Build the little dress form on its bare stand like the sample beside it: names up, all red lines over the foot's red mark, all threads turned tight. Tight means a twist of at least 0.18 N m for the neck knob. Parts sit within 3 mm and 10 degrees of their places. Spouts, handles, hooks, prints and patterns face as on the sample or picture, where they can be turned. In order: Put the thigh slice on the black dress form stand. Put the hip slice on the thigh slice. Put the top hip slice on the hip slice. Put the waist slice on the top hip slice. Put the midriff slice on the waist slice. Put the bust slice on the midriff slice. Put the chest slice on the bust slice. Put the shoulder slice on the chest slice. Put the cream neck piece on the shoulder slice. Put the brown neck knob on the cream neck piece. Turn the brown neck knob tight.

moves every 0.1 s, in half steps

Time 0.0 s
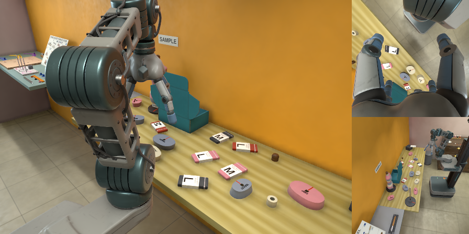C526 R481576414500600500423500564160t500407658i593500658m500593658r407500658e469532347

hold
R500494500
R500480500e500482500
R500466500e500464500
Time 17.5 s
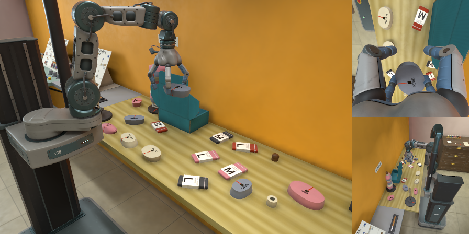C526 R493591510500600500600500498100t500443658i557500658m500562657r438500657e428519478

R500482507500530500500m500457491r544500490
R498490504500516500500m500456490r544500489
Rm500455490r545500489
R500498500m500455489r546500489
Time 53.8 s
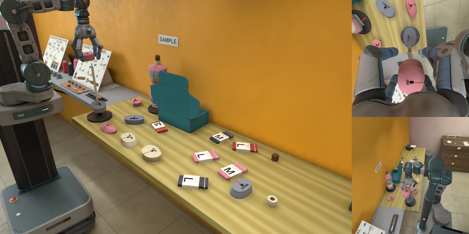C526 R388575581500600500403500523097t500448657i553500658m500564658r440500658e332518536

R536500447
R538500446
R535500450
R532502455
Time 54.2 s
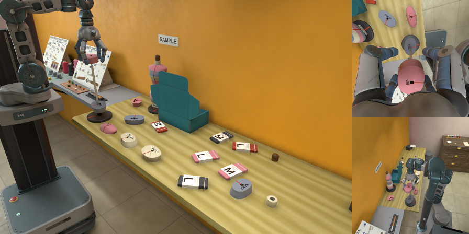C526 R396576570500600501403499523097t500448657i553500658m500564658r440500658e334518535

R521502468
R512502479
R506506491
R500512497
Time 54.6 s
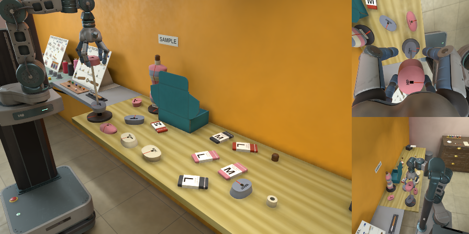C526 R399578565500600500403500523097t500448657i553500658m500564658r440500658e335518534

R500516500
R500518500
R500518500
R498516501
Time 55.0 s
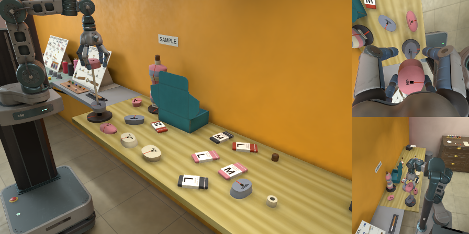C526 R399582565500600500403500523097t500448657i553500658m500564658r440500658e334518534

R498510501
hold
R500500500
hold
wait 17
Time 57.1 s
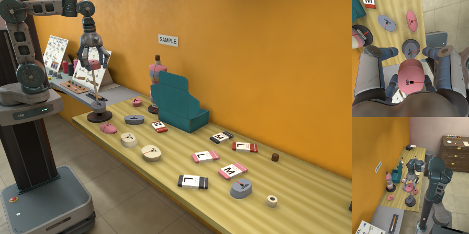C526 R399583565500600500403500523097t500448657i553500658m500564658r440500658e334518534

R500508500
R500520500
R500532500504500502500
R502542499508500504500
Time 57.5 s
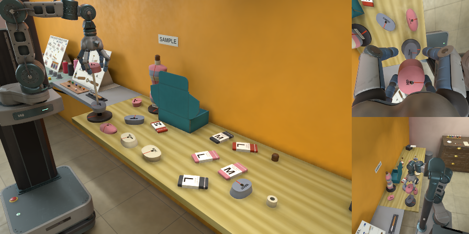C526 R399587565499600501403499523097t500448657i553500658m500564658r440500658e335518533

R500552497511500505500
R500562497512500506500
R500572497512500506500
R502580499512502506500
